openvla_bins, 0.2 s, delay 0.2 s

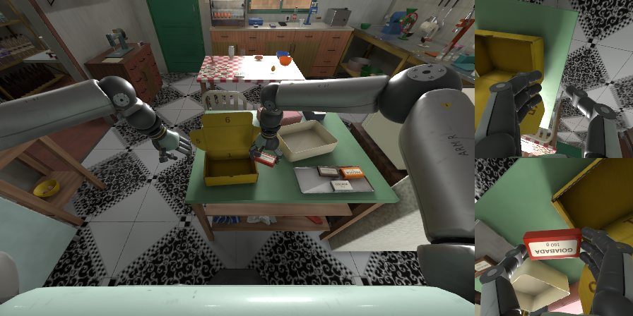R 126 -4 713, 6 58 81, -89 -35 31, 89, tips 0 -55 145, 23 52 146, 0 52 146, -23 51 146. L -231 -9 651, 19 48 85, -97 20 11, 40, tips 0 30 145, 23 -28 147, 0 -28 147, -23 -27 147. Base. Head 0 49. Camera 661, 0 -66 -75

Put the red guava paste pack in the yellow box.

91 121 132 128 112 111 149 128 128 128 128 128 128 128 128 128 128 128 128 128 128 128 128 128 128 82 128 128 128 128 128 128 128 128 128 128 128 128 128 128 128 128 128
